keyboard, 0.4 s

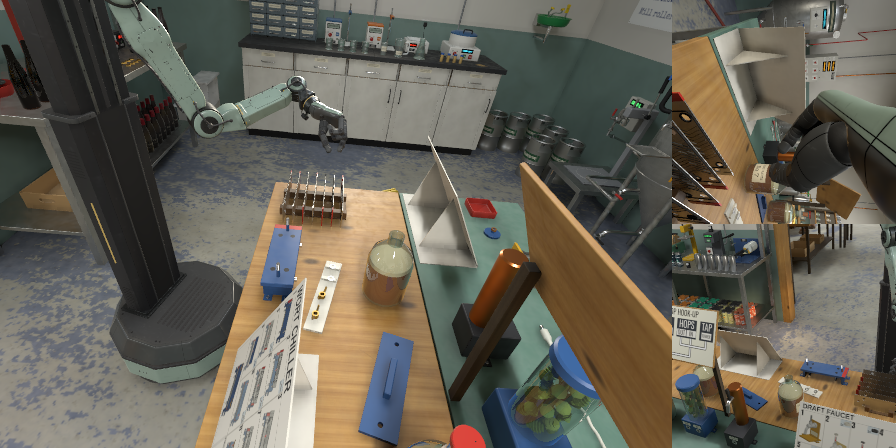R 42 525 1127, 11 64 -76, 98 -18 -1, 7, tips 19 38 149, 21 75 150, 8 52 90, -13 48 79. Base. Camera 757, 6 61 79, 100 -9 0

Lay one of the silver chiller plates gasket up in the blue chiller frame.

> d22 f59 s15 k1 e1 j4 x3 thumb 0 1 0 index 0 -1 0 middle 0 0 -1 ring 0 0 1
